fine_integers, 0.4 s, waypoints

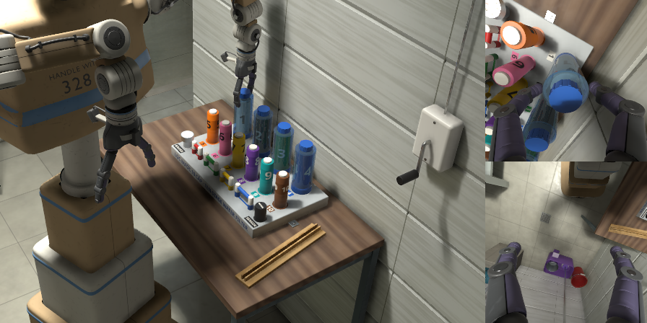R 367 -180 505, 0 0 -100, 0 100 0, 126, tips 0 -74 146, 0 74 147. L 74 623 191, 0 0 -100, -18 98 0, 65, tips 0 41 146, 0 -41 147. Base. Camera 1197 -938 1410, -46 64 -61, 80 61 4
36707,-18022,50516,-6,-31395,22,12610,0,-7438,14612,0,7363,14674,7402,62271,19081,-2888,31279,24,6535,0,4125,14598,0,-4070,14706,0,0,0

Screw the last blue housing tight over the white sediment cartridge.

36724,-18032,50505,-6,-31396,44,12610,0,-7436,14613,0,7360,14675,7423,62162,19072,-16707,26624,19,6576,0,4106,14597,0,-4053,14702,-10,10,1
